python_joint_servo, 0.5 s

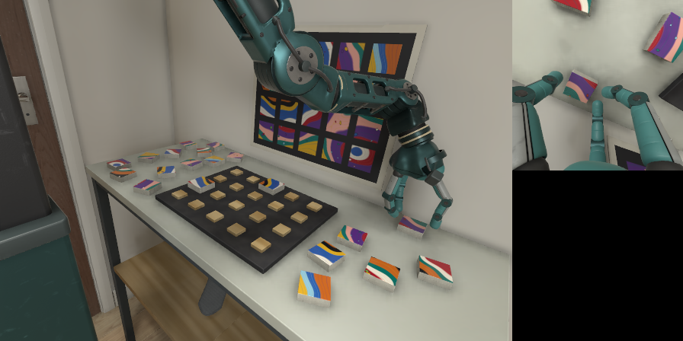R joints 26 32 53 -38 -70 -107, 502 -273 887, 0 0 -100, 0 100 0, 49, tips 0 -67 152, 14 8 153, -14 8 152. Torso joints 812. Base. Camera -110 -359 1194, 70 59 -41, 66 -75 6
arm.servo_j([0.445, 0.563, 0.916, -0.670, -1.221, -1.862])
arm.gripper.move(0.049)
arm.move_thumb(0.000, -0.067, 0.152)
arm.move_index(0.014, 0.008, 0.153)
arm.move_middle(-0.014, 0.008, 0.152)
torso.move(0.812)
base.move(0.000, 0.000, 0.000)

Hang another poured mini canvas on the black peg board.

arm.servo_j([0.443, 0.619, 0.726, -0.701, -1.100, -1.780])
arm.gripper.move(0.050)
